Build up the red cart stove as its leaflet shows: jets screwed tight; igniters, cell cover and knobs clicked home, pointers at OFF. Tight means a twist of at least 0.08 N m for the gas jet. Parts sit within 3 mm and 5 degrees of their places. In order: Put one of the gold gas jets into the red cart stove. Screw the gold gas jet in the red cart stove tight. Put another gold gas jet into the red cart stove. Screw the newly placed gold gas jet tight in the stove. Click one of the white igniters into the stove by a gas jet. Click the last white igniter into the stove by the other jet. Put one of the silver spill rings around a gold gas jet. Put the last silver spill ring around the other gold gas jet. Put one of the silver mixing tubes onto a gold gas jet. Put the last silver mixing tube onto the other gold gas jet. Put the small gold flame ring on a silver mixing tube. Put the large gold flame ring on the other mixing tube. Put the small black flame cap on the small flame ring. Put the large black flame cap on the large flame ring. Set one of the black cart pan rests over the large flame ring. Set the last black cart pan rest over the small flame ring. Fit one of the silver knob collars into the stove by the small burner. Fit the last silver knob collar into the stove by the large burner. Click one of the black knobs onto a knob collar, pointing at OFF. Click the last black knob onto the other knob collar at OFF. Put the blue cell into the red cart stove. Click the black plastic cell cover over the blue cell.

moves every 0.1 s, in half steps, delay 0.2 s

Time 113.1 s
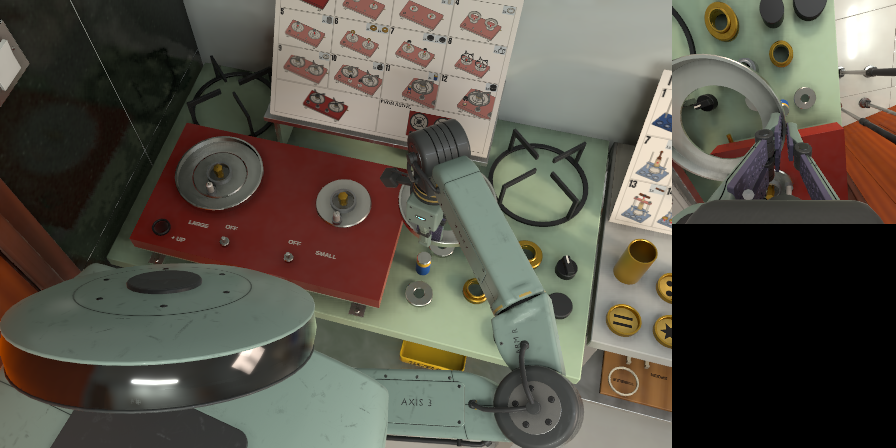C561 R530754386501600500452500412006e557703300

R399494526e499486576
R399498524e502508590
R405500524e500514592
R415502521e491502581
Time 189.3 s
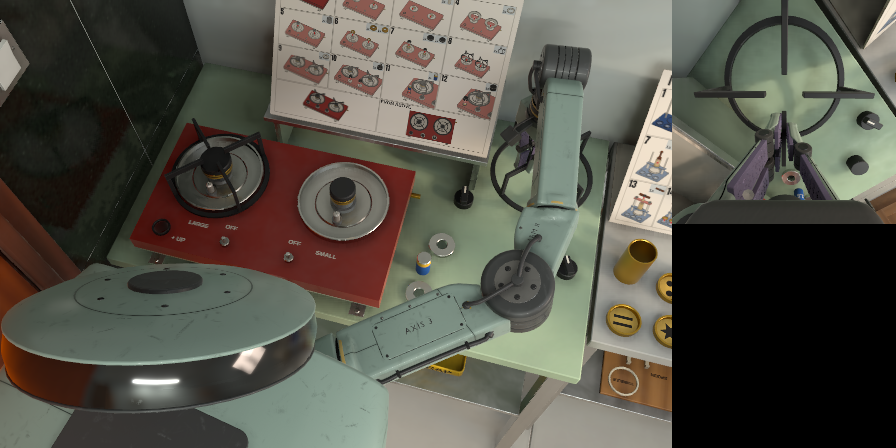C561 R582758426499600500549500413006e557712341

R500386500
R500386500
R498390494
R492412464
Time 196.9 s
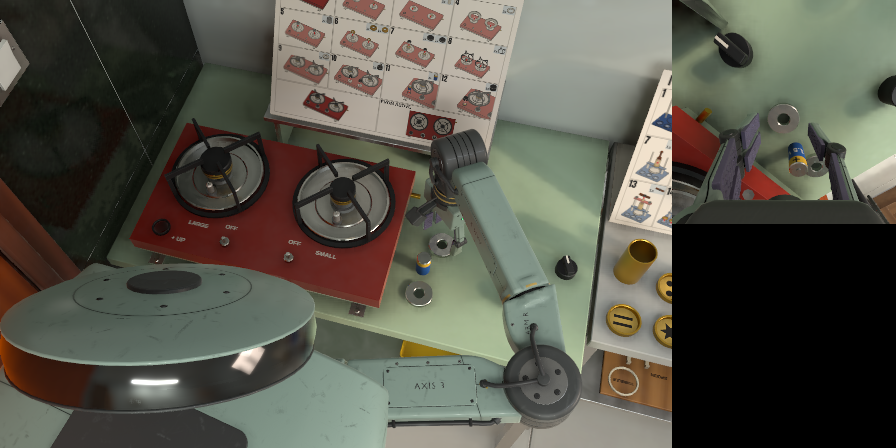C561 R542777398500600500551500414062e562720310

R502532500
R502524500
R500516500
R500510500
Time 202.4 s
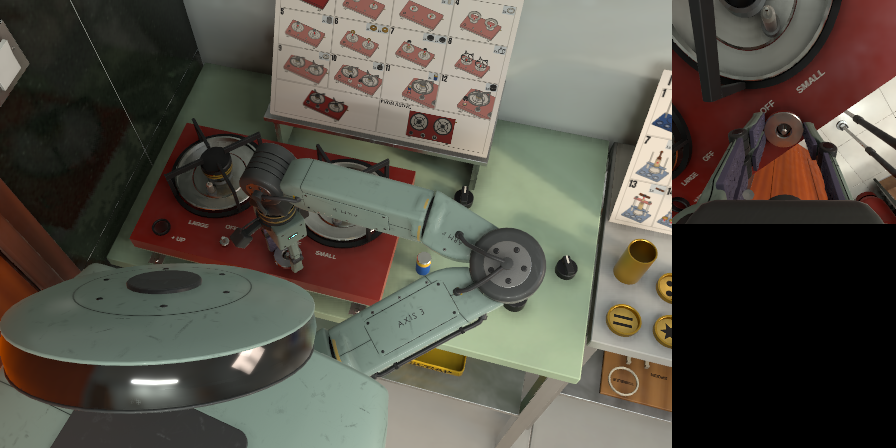C561 R472767385500600500556500417048e552703345

hold
hold
hold
R500502500500500500510
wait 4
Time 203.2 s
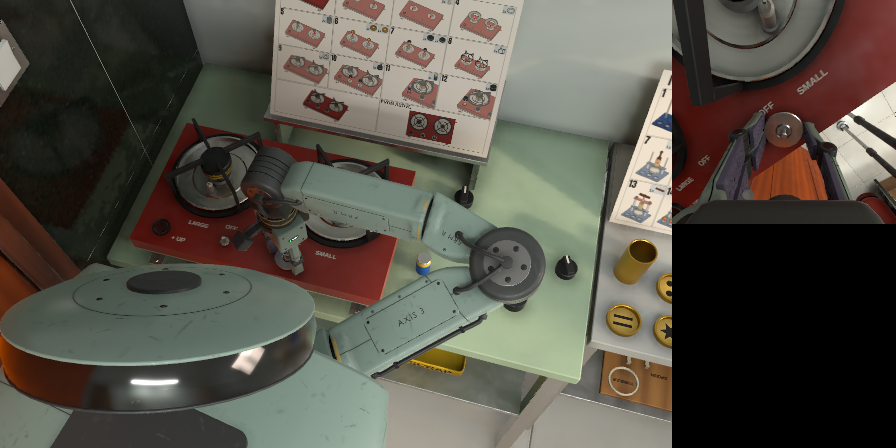C561 R472769385500600500556500417048e553704345

hold
hold
hold
hold
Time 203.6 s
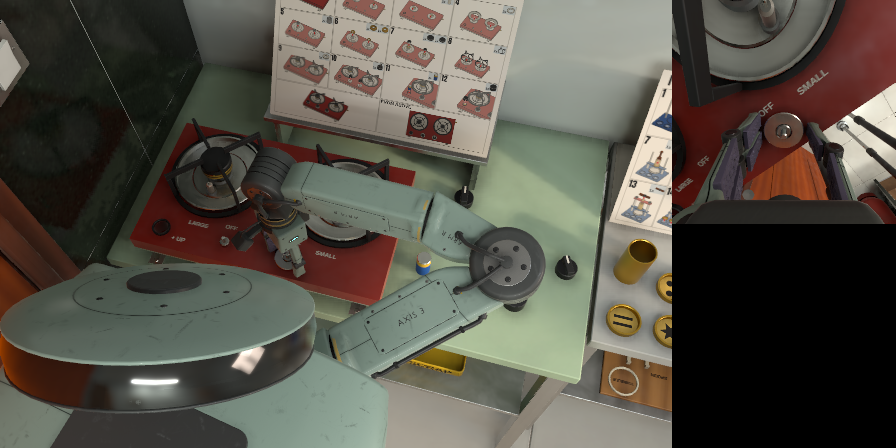C561 R471770385500600500556500417059e553704345

hold
R502488500
R508476499500498500504
R528466494500490500500
R551462489500484500500
R575470485500476500500
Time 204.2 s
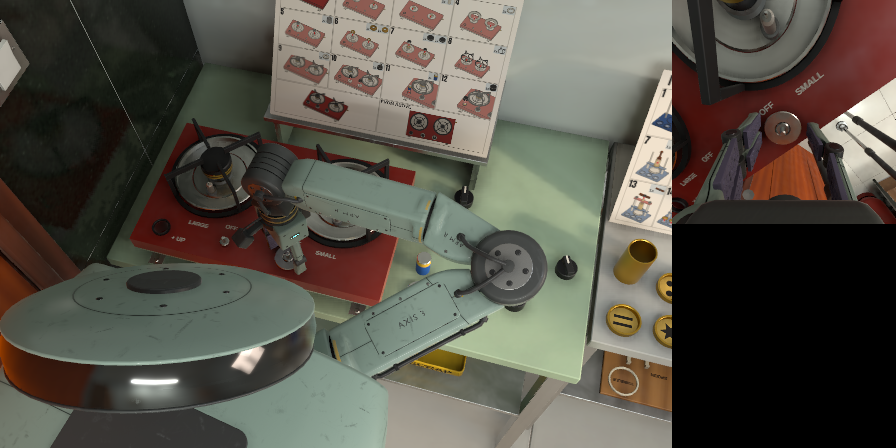C561 R474765385500600500559500419062e554704342

R589480482500472500500
R597488480500470498500
R599494478498468498500e514532401
R599500478498468498500e501508394
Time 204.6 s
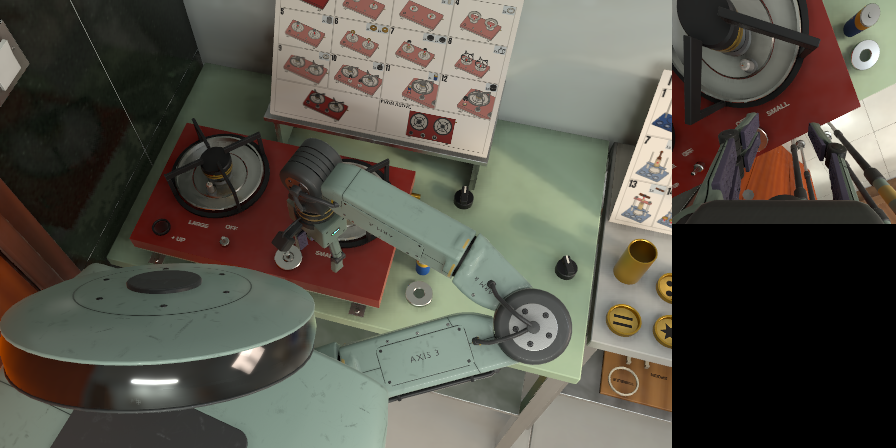C561 R490760381499600501571501430063e559710327

R599502480500468498500e491492394
R601508480500468498500e488500403
R597516480500470498500e485502417
R589532480500472498500e486514431
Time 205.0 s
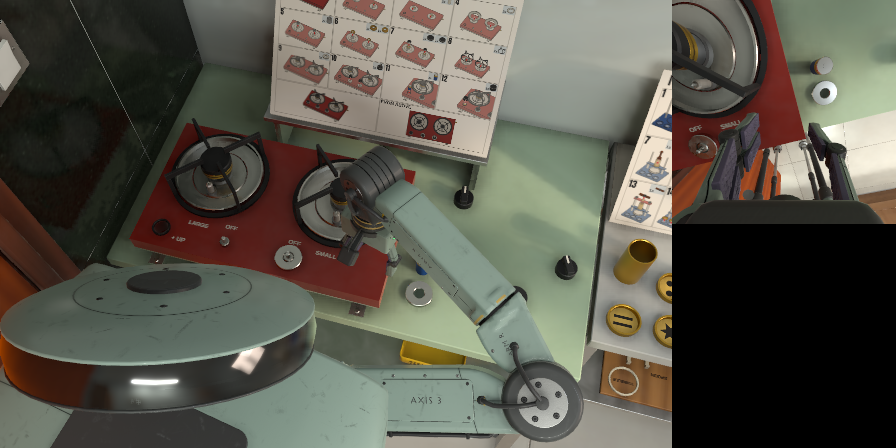C561 R511760377500600500586500449063e560714305

R573546485500476498500
R546558491500486498500
R520560497500494498500
R504546500
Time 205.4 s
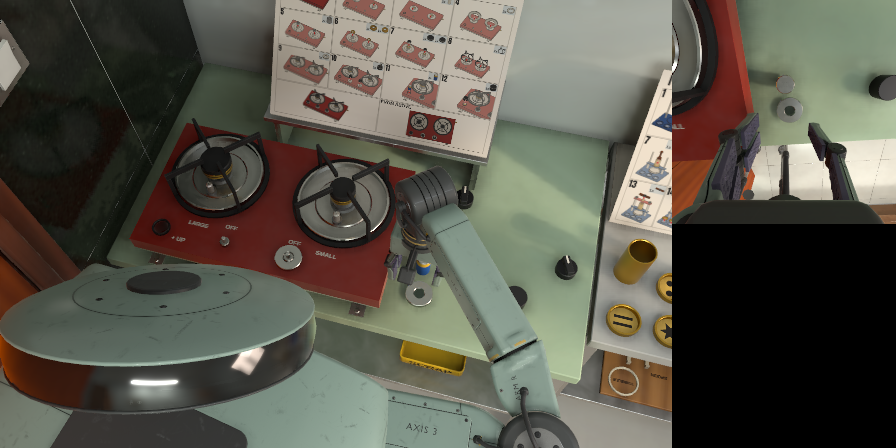C561 R529767373500600500594500466063e558719290

R500528500
R498514500500500500500
hold
hold
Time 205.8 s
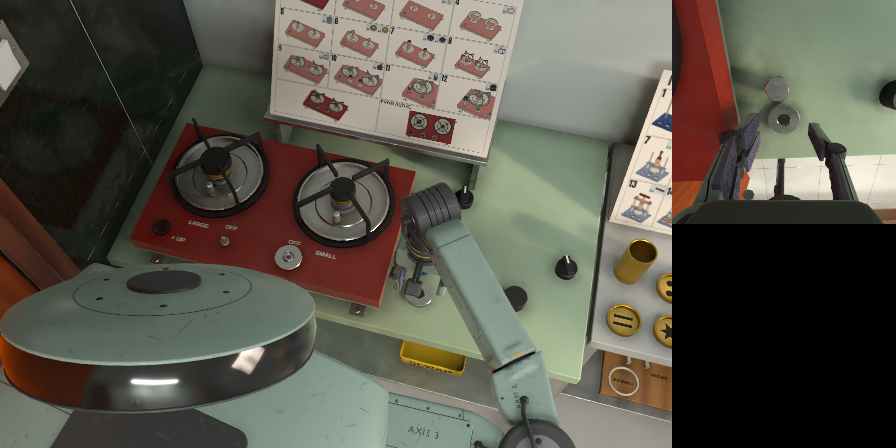C561 R530776373500600500595500468063e558725288

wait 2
R502510500
R502522498
R500532498
R500532500
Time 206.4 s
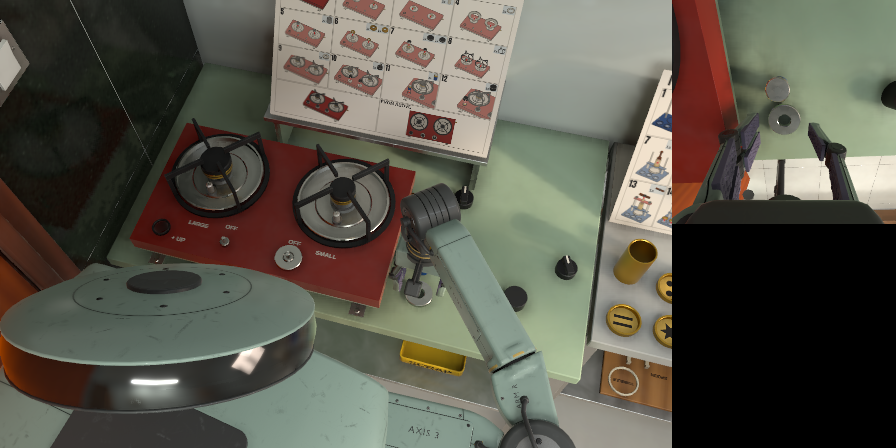C561 R530777373500600500595500468063e558725288

R500526500
R500516500
R500508500
hold
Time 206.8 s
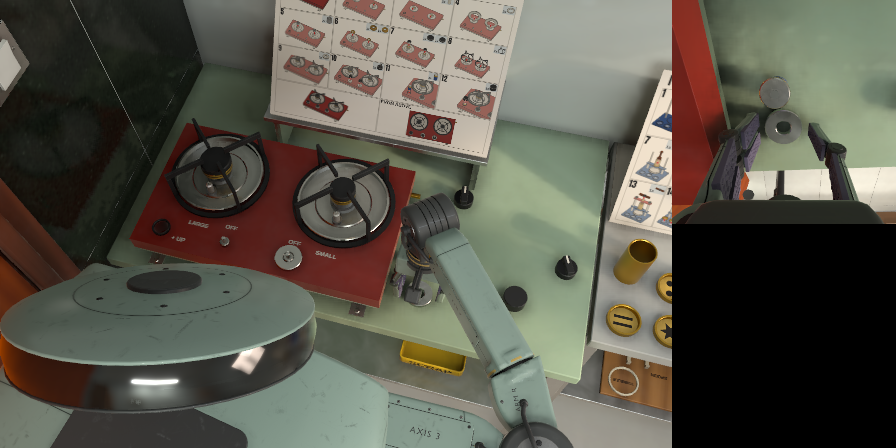C561 R530783373500600500595500468063e558729288

hold
R500500500500500500460
R500500500500500500460
R500500500500500500460
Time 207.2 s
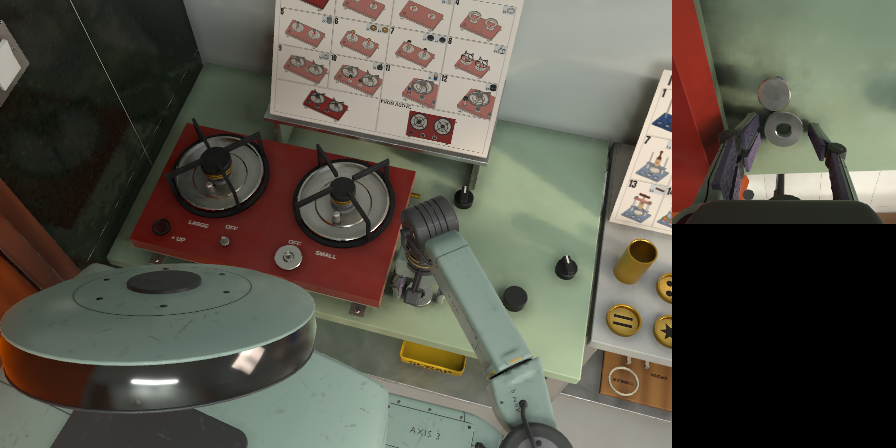C561 R530785373500600500595500468063e558729287

R500500500500500500460
R500500500500500500460
R500500500500500500490
R500500500500500500490
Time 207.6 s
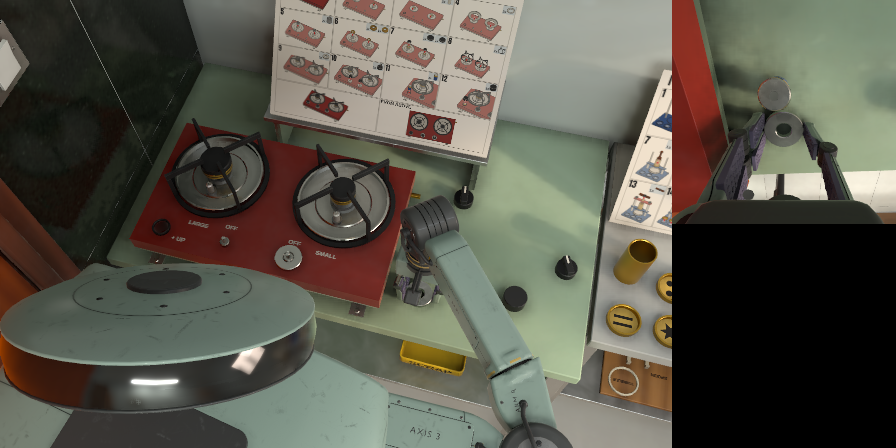C561 R530785373500600500595500468049e558729288

R500500500500500500490
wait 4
R500486500
R500470500
R500442500
R494422500500502500500
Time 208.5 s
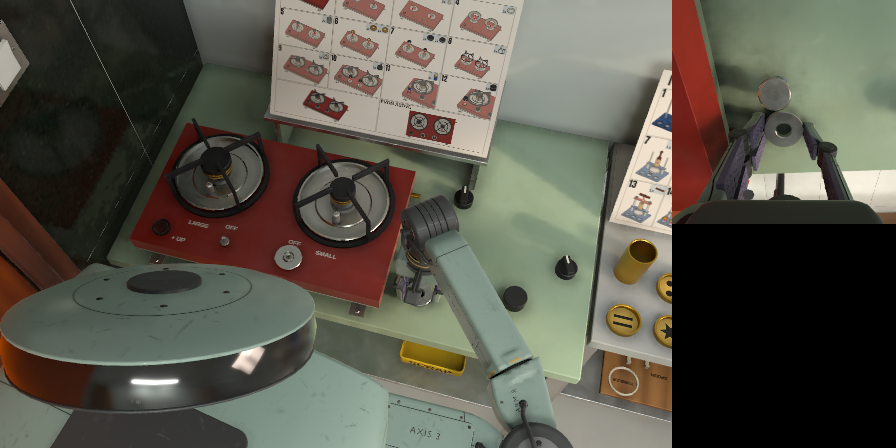C561 R530783373500600500595500468048e558729288

R466420508500506500500
R433430516500512500500
R411454522498516500500
R397470525498518502500
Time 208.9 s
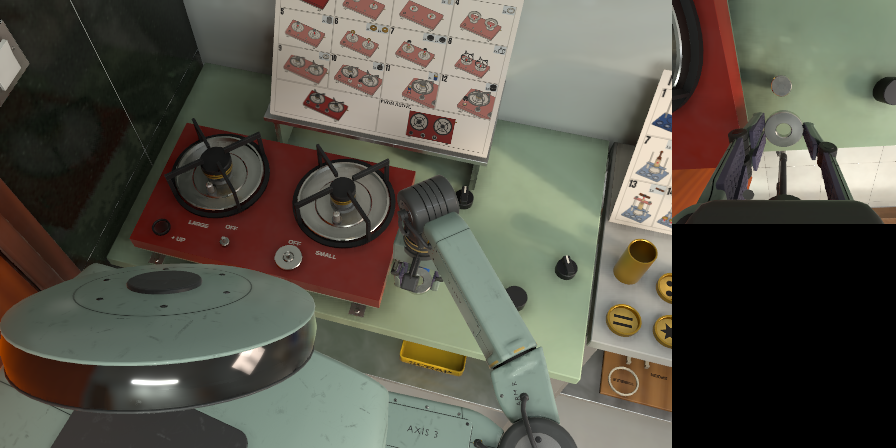C561 R527769374500600501594500466048e558720290

R393484527500520502500e499444586
R393492527500520502500e494444591
R391496525500520502500e486446597
R389498527500520502500e485466613
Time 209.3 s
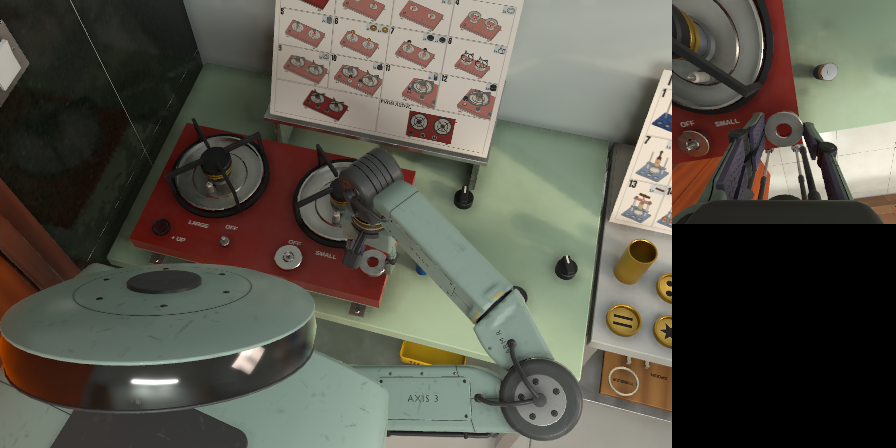C561 R506761379501600500589499454048e559708306

R391498527500518502500e486490623
R389498527500520502500e479504636
R393498525502520502500e465514637
R391498527502520502500e452506631
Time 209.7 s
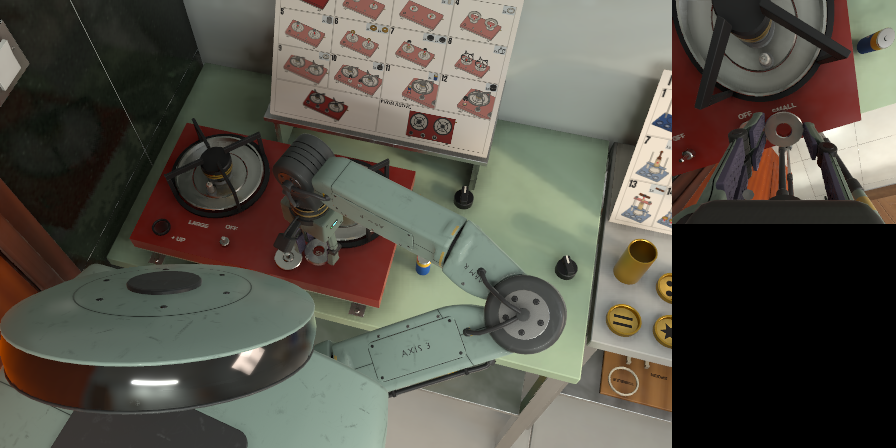C561 R483760384501600499581499441048e555700331

R391500527500520502500e438504626
R395502525500518502500e431504615
R407506522500516502500e434508596
R423508519502514502500e443522580
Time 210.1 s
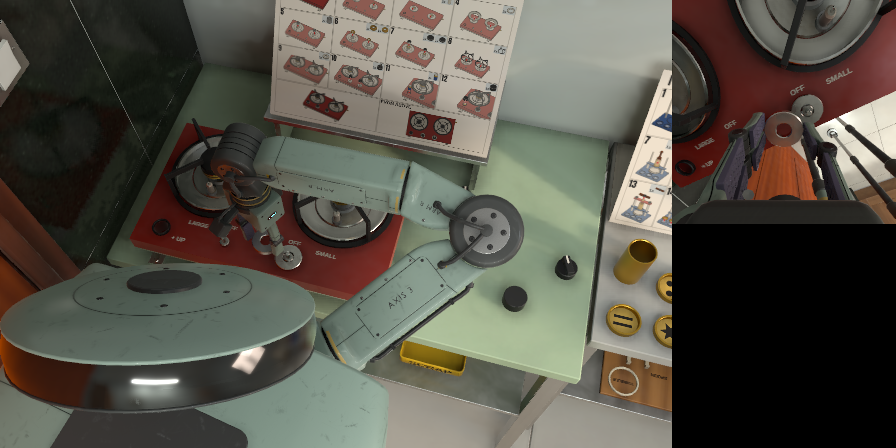C561 R459760389501600499571499430048e544700360

R451514513502510502500e461524553
R476514506e482516525
R492508503e494504506
R498504500500500500500
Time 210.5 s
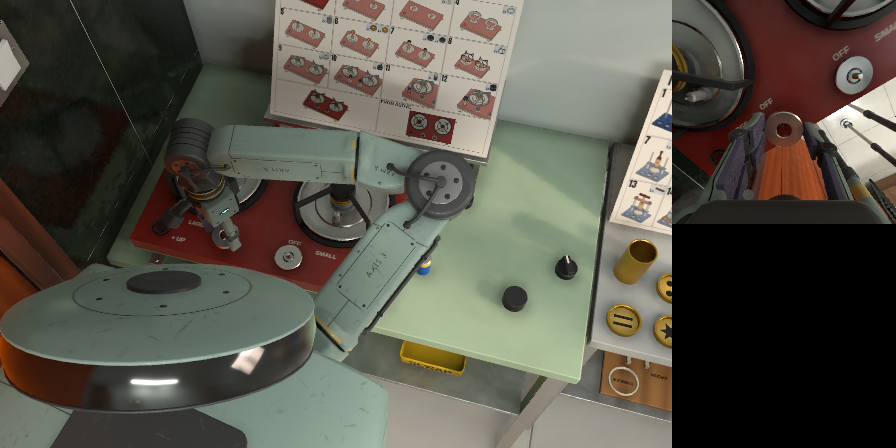C561 R443762393501600500563500423048e532703377

hold
hold
hold
R500506502
R500512502
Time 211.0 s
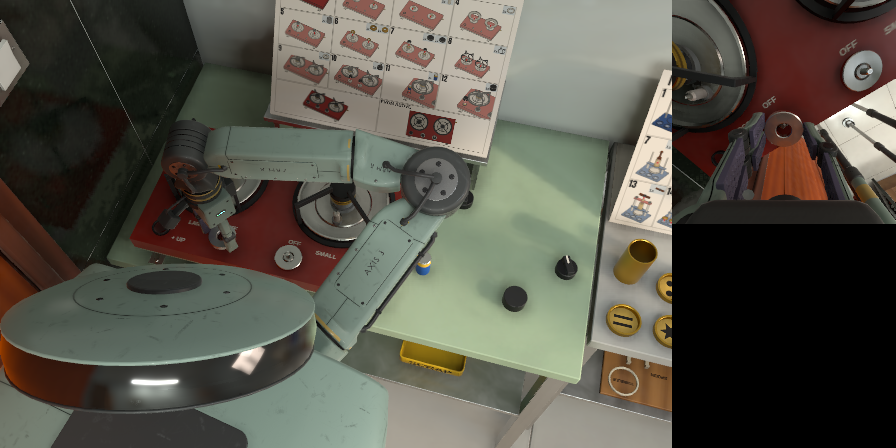C561 R442763393500600500563500422048e531704378

R498516502
R498516500
R500516500
R500516500
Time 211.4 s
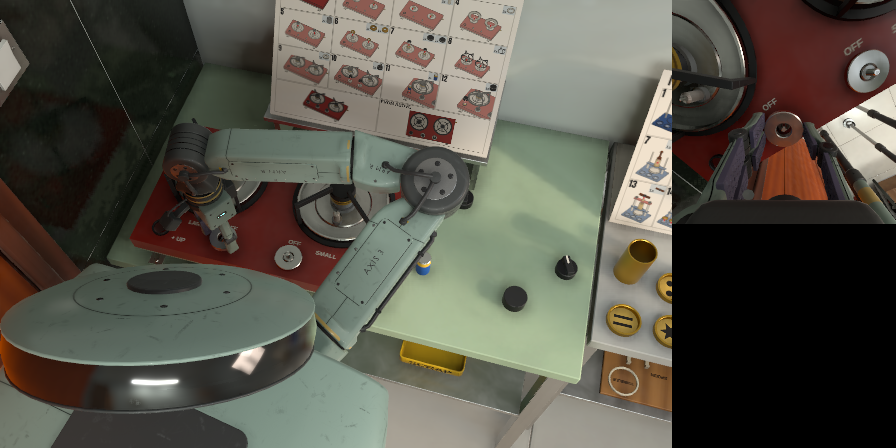C561 R442765394500600500563500422048e531705378

R500516500
R500514500
hold
hold
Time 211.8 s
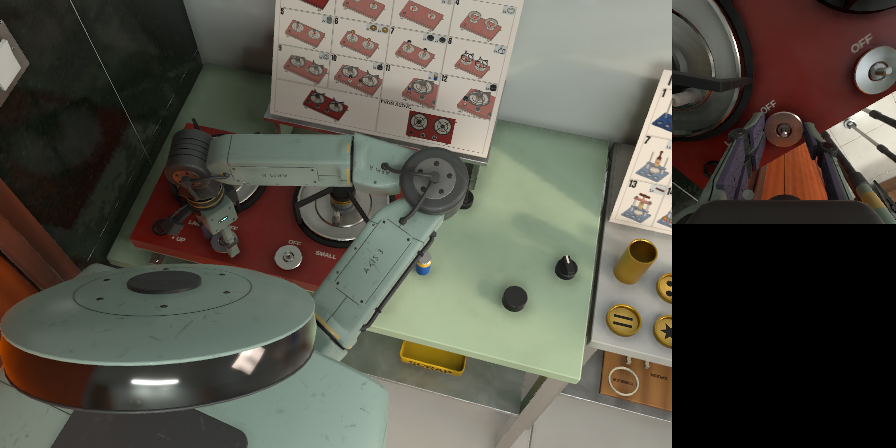C561 R442769394500600500563500422049e531707379

hold
R500500500500500500510
hold
hold
hold
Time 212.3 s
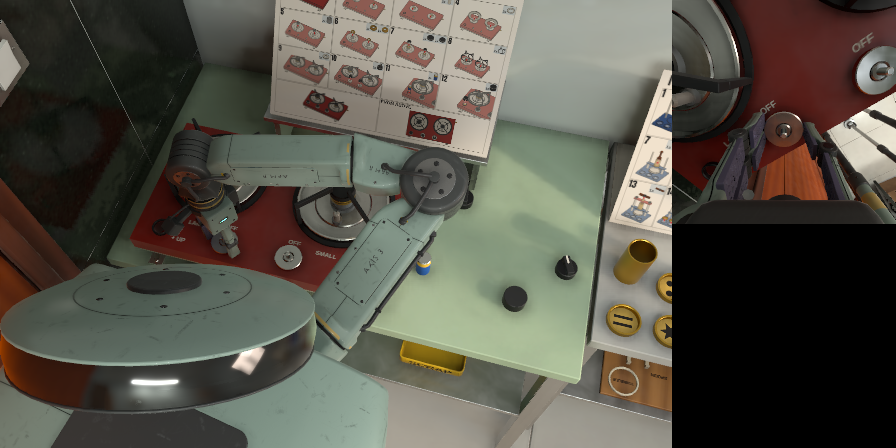C561 R442769394500600500563500422050e531707379

hold
hold
R500488500
R502470500
R506444500
